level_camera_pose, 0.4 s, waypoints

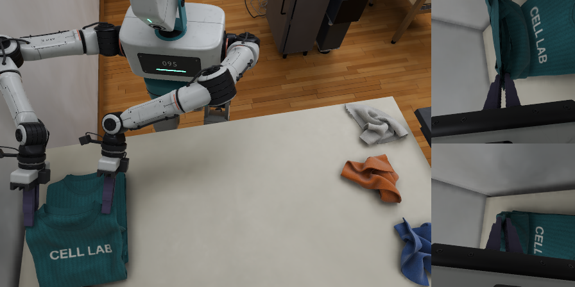R -556 880 206, -16 63 -76, -10 75 65, 9. L -338 881 242, -19 63 -75, -10 75 65, 9. Base. Camera 1871, -2 89 46, 100 2 0
R361720302484563424490575565009 L415720311481563425490575565009 B500500500

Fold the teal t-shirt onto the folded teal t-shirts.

R360723307485564425490574566006 L415724316481564425490574566005
